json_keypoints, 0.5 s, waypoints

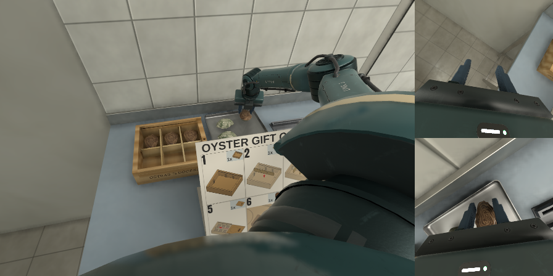R 490 -646 40, 23 -26 -94, -75 -66 0, 37. L 483 218 204, 57 -10 -82, -16 -99 1, 56. Base. Head -42 46. Camera 90 -54 577, 52 -47 -72, -67 -74 0
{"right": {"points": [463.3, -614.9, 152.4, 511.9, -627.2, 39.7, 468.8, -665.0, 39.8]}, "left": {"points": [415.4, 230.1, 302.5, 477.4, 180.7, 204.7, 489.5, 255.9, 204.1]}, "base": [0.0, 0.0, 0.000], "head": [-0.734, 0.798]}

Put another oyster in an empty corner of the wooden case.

{"right": {"points": [445.3, -578.6, 216.4, 490.8, -569.2, 103.2, 475.6, -614.1, 103.4]}, "left": {"points": [415.1, 230.3, 302.6, 477.1, 180.8, 204.8, 489.2, 256.1, 204.2]}, "base": [-0.2, 0.1, 0.000]}
